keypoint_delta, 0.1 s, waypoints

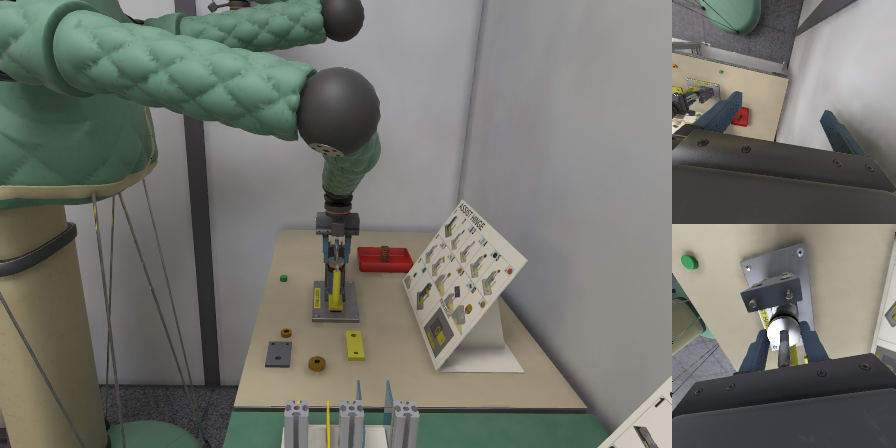R 16 472 1073, 0 100 0, 100 0 3, 43. L -315 -38 1564, 0 100 0, -2 0 100, 110. Base. Camera 602, 1 33 94, 100 -3 0

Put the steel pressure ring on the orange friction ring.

R499501499511500501491499501 L500500500501499500501500500 B500500500
